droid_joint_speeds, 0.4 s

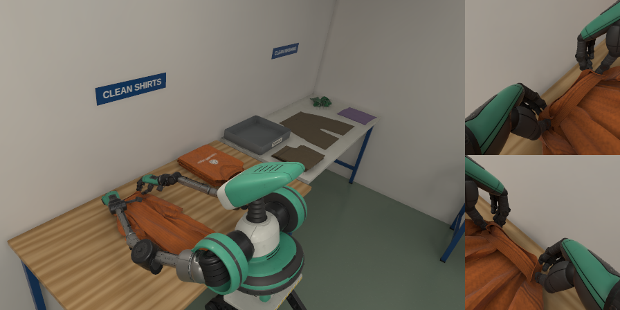R joints 74 4 -37 37 45 -30 -6, 811 -51 832, 37 23 -90, 86 29 42, 10, tips 15 37 124, 22 63 127, 4 60 125, -14 65 123, -30 67 111. L joints 76 17 -55 44 59 -28 -1, 810 111 834, 38 -21 -90, -86 28 -42, 14, tips 15 -33 124, 22 -63 127, 3 -62 126, -14 -65 123, -30 -66 111. Torso joints 181. Base. Camera -367 821 1964, 50 -70 -51, -77 -63 11

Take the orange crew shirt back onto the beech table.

[0.10, -0.08, 0.02, -0.23, 0.12, 0.06, -0.17, 0.46, -0.001, -0.021, -0.005, -0.004, 0.008, -0.001, 0.000, 0.014, -0.002, 0.007, 0.003, 0.001, 0.004, 0.008, -0.001, 0.06, -0.09, 0.03, -0.20, 0.13, 0.02, -0.19, 0.49, 0.001, 0.005, -0.001, 0.001, -0.011, -0.004, 0.004, -0.011, -0.001, 0.007, -0.003, -0.001, 0.000, -0.003, -0.001, 0.000, 0.000, 0.000, 0.000]
